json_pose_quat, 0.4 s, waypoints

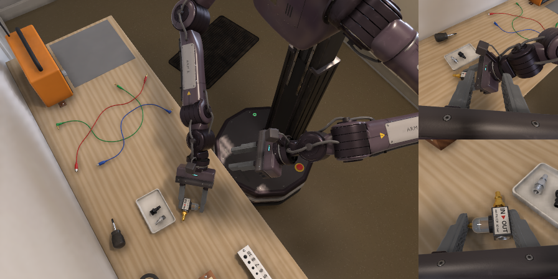R 564 226 17, 54 55 -64, 72 -70 0, 54. L 434 246 241, 62 -54 -57, -68 -73 -3, 36. Camera 709 526 1088, -26 -38 -89, -83 56 1
{"right": {"position": [0.564, 0.226, 0.017], "rotation": [0.168, -0.834, -0.350, -0.393], "gripper": 0.054}, "left": {"position": [0.434, 0.246, 0.241], "rotation": [0.155, 0.822, -0.331, 0.437], "gripper": 0.036}}

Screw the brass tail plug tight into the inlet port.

{"right": {"position": [0.566, 0.227, 0.017], "gripper": 0.078}}
